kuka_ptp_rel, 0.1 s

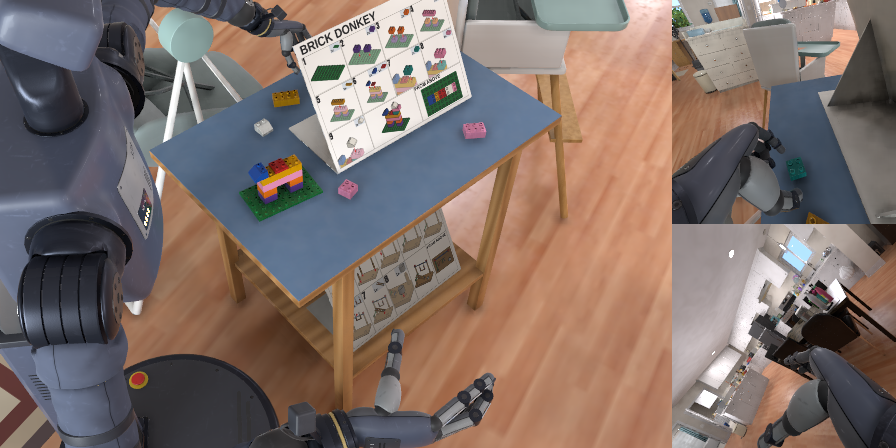R joints -4 24 31 131 65 -49 73, 495 -318 1153, 60 80 7, 80 -60 -5, 96, tips 15 -12 123, 21 106 124, 4 106 125, -13 107 122, -28 104 102. L joints 3 80 -46 53 -9 17 144, 405 735 789, 33 -29 -90, -65 -76 0, 36, tips 15 -11 124, 15 -82 125, 7 -43 74, -10 -40 66, -21 -39 59. Torso joints 717. Base. Camera 330 -738 1936, 6 63 -77, 99 -11 -1

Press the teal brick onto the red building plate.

L: PTP_REL {A1 2.87, A2 -2.30, A3 -0.63, A4 -4.14, A5 -2.55, A6 2.51, A7 -0.37}
L: GRIP(36.3)
